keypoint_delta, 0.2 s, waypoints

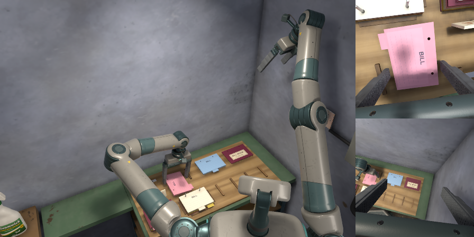R 372 638 1177, -31 86 42, 85 4 53, 128. L -75 1252 1104, -14 99 -7, -89 -15 -42, 119. Base. Camera 1289, -3 61 79, 100 5 0

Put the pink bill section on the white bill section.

R500500500 L500502499499501501499501501 B500500500
